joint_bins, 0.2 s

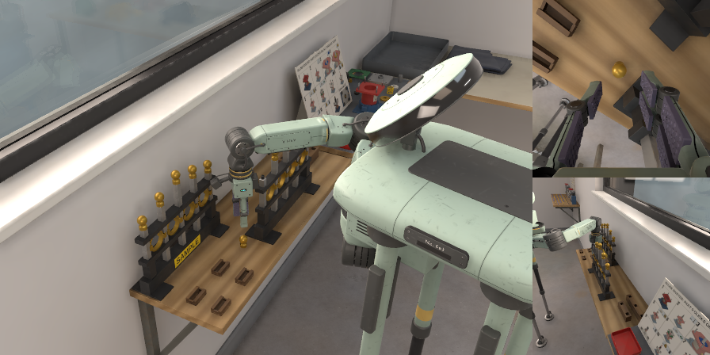R joints 60 108 -79 119 -69 91 7, 633 16 112, 0 -1 -100, 81 -59 1, 46. Torso joints 584. Base. Camera -304 933 1096, 57 -62 -55, -74 -68 0

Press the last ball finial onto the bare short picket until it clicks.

128 126 119 133 123 119 151 97 128 128 128 128
